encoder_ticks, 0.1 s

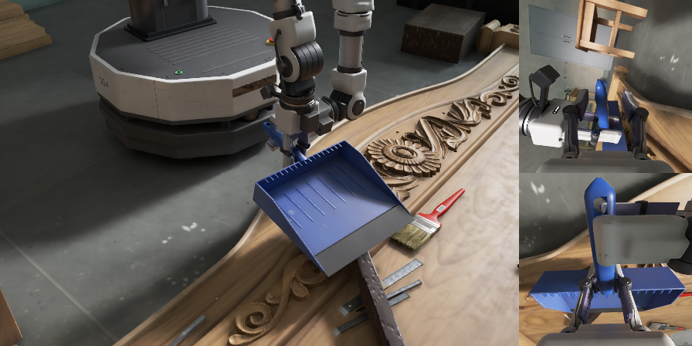R joints 110 -18 89 16 -21 2, 556 -120 184, -1 0 -100, 0 100 0, 20. L joints 83 -17 77 106 -87 -74, 483 -110 213, -1 -100 1, -18 -1 -98, 56. Torso joints 82. Camera 1189 -720 777, -63 51 -58, 63 78 -1
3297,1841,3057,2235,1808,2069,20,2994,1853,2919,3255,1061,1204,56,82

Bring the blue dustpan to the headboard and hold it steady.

3300,1840,3062,2239,1815,2066,0,2994,1831,2907,3277,1067,1236,56,82
